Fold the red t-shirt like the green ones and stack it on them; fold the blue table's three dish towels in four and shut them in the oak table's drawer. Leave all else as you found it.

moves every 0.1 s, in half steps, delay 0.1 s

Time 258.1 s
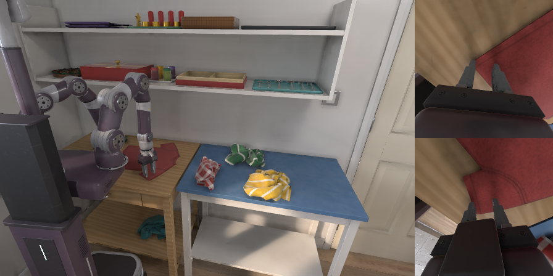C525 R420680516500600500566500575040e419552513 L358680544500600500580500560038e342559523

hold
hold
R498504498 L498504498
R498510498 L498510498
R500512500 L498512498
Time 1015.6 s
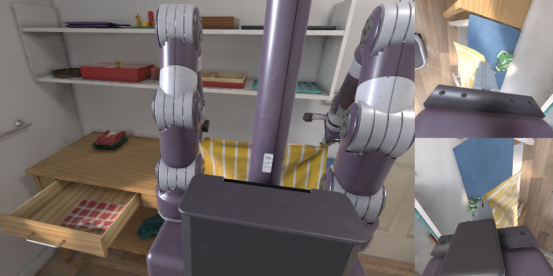C525 R609592436522580556484560422002e578498356 L491597458505583555523446581002e484498381

R505508474
hold
hold
R502498501
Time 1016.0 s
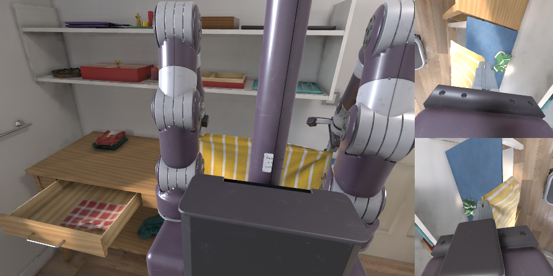C525 R610594430521583552483556419002e577499353 L490593459504583555522445581002e484497378

L496498499
hold
hold
hold
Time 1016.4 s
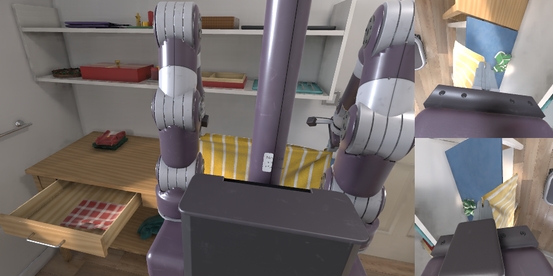C525 R610594430521583552483555419002e577499353 L490593459504583555522445581002e484497378

hold
hold
hold
hold
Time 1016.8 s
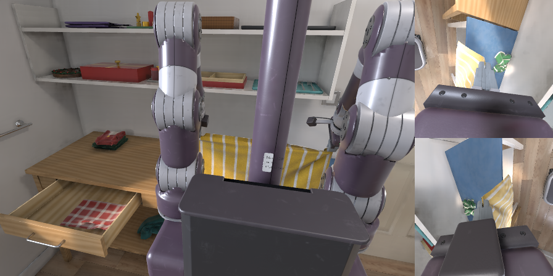C525 R610594430521583552483555419002e577499353 L490593459504583555522445581002e484497378

hold
hold
hold
hold
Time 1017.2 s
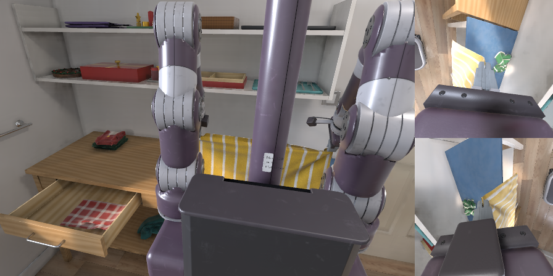C525 R610594430521583552483555419002e577499353 L490593459504583555522445581002e484497378

hold
hold
hold
hold
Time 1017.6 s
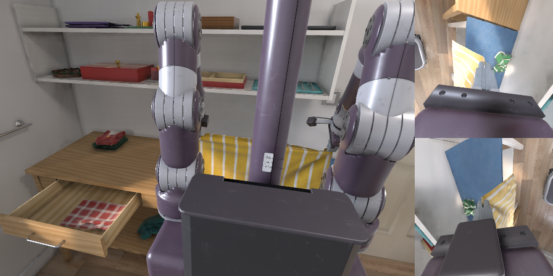C525 R610594430521583552483555419002e577499353 L490593459504583555522445581002e484497378

hold
hold
hold
hold
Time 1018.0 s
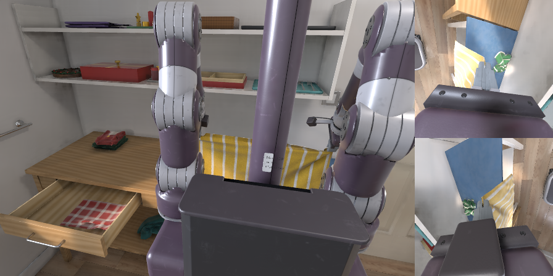C525 R610594430521583552483555419002e577499353 L490593459504583555522445581002e484497378

hold
hold
hold
hold
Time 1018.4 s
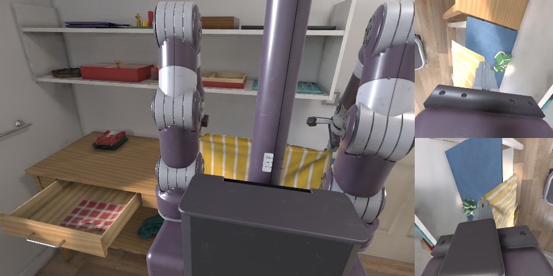C525 R610594430521583552483555419002e577499353 L490593459504583555522445581002e484497378

hold
hold
hold
hold
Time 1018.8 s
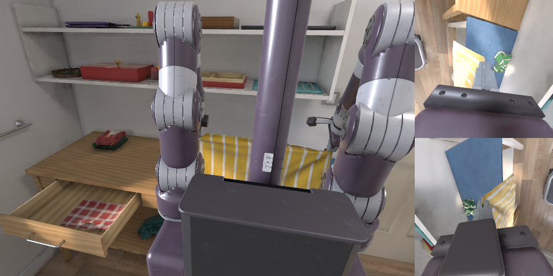C525 R610594430521583552483555419002e577499353 L490593459504583555522445581002e484497378

hold
hold
hold
hold
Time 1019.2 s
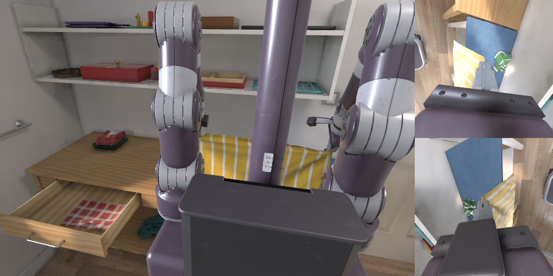C525 R610594430521583552483555419002e577499353 L490593459504583555522445581002e484497378

hold
hold
hold
R503516503504500499500 L497518503504500501500
R504534507505500496500 L500536506508500500500
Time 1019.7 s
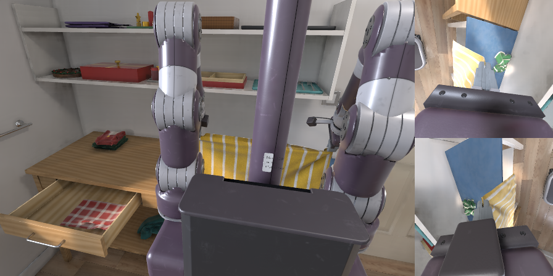C525 R610594430521583552483555419002e577499353 L490593459504583555522445581002e484497378

R511540507505502494500 L500542508508500500500
R509536508507500496500 L498538509506500500500
R502534508508498498500 L498534507506500500500
R502538506508500500500 L498538507508498500500
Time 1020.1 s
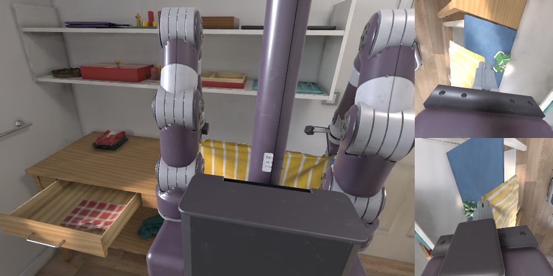C525 R610602432524580555484559421002e580502359 L491601461505580559522441578002e484499386

R505544509508500498500 L498546507510498499500
R505548511509500495500 L500550508511500501500
R505550511509500495500 L501552510511500501500
R504536507507500496500 L500538508508500500500
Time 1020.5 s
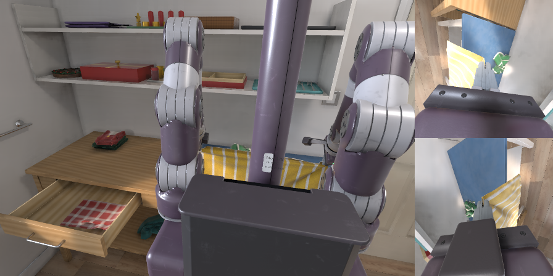C525 R611610433524577559485563424002e584506368 L491609463505577563522437575002e485504398

R502516501 L499516502
R501502498 L497502497
hold
hold
